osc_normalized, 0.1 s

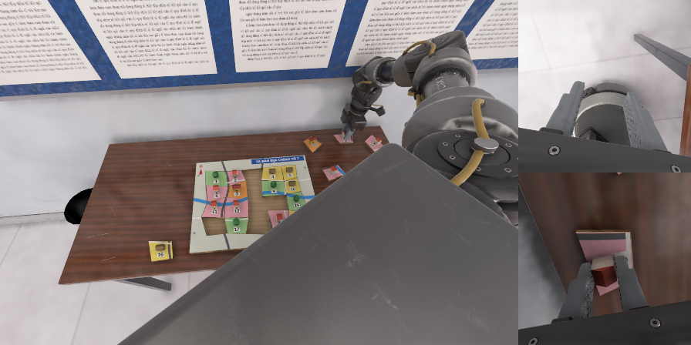R 395 -715 790, 0 0 -100, -86 52 -1, 25. L 395 503 879, 0 -1 -100, 60 -80 0, 44. Base. Head -37 57. Camera 106 -42 1472, 43 -32 -84, -60 -80 0

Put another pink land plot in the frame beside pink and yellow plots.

[0.000, 0.000, 0.000, 0.000, 0.000, 0.000, 0.74, 0.000, 0.000, 0.000, 0.000, 0.000, 0.000, 0.19, 0.000, 0.000, 0.000, 0.000, 0.000]
